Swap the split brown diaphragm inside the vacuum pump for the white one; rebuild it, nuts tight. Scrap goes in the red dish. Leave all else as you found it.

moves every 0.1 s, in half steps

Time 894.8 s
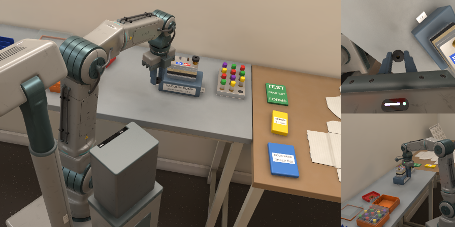C545 R507708504500600500573500569026e460636432

R515420526500408500500
R520428536500406500500
R525434545498406500500
R531448557498408502500
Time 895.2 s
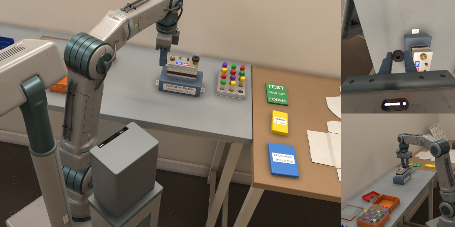C545 R512690513500600500504500600026e463637439

R536464568500410502500e548524565
R538492570502420502500
R537516562502434500500
R523530542500458500500
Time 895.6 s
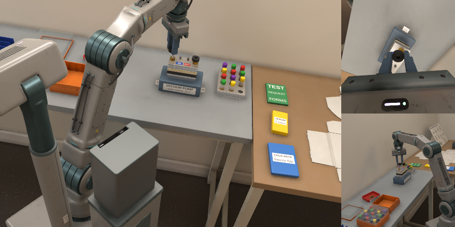C545 R520690526500600500452500588026e473643452

R510532519500478500500
R500520504
R498508500
hold
hold
